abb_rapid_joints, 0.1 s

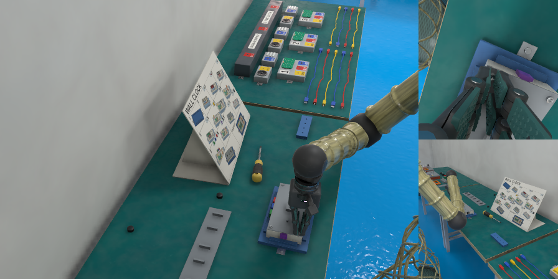R joints 29 16 119 117 -145 -114 158, 488 82 63, 0 -2 -100, 100 7 0, 7. Torso joints 823. Base. Camera 480 1161 1105, 20 -79 -58, -97 -25 0
MoveAbsJ [28.6,16.5,119.0,116.8,-144.8,-114.3,157.9], vmax, fine, tool0;
g_MoveTo 7.4;
Set_torso [822.7];
Set_base [0.0,0.0,0.0];

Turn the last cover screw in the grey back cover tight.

MoveAbsJ [28.6,16.5,119.0,116.5,-144.7,-114.6,157.8], vmax, fine, tool0;
g_MoveTo 22.4;
